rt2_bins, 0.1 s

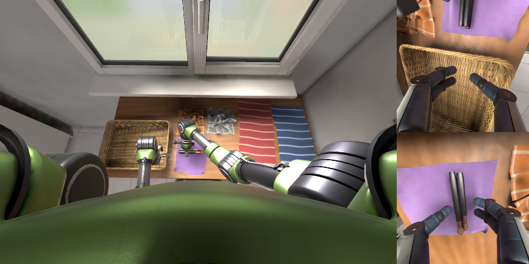R 343 70 65, 3 0 -100, 100 -4 3, 40, tips 0 -29 145, 12 28 147, -12 28 147. L 290 235 142, 34 0 -94, -94 2 -34, 24, tips 0 22 145, 12 -20 146, -12 -20 146. Base. Head 0 69. Camera 87 1 1027, 36 0 -93, 0 -100 0

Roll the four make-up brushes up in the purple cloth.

0 132 121 129 128 127 127 175 128 128 128 128 128 128 128 128 128 136 121 126 128 132 127 205 128 128 128 128 128 128 128 128 128 128 128 128 128 128
